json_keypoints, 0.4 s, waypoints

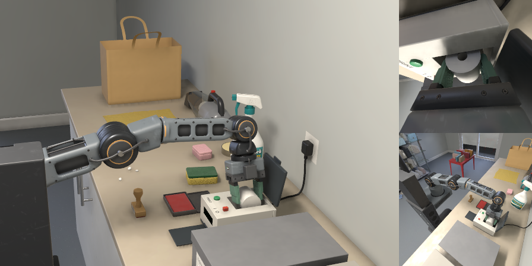R 2 -647 96, -31 -2 -95, 1 -100 2, 55. Camera -1271 -56 876, 87 -31 -39, -32 -95 3
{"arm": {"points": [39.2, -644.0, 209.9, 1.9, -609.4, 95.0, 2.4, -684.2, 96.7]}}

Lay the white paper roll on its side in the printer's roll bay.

{"arm": {"points": [38.5, -646.0, 179.7, 1.3, -612.3, 65.5, 1.7, -680.3, 65.5]}}
